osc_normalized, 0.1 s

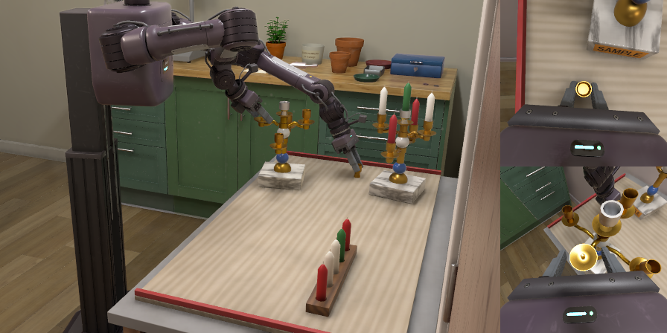R 408 143 233, 55 44 -71, 62 -78 0, 67. L 732 215 49, 47 -18 -86, -37 -93 0, 27. Base. Camera 537 -1679 729, -8 94 -34, 100 9 1

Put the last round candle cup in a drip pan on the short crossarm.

[0.000, 0.000, 0.000, 0.000, 0.000, 0.000, -0.22, 0.000, 0.000, 0.000, 0.000, 0.000, 0.000, 0.69, 0.000, 0.000, 0.000]
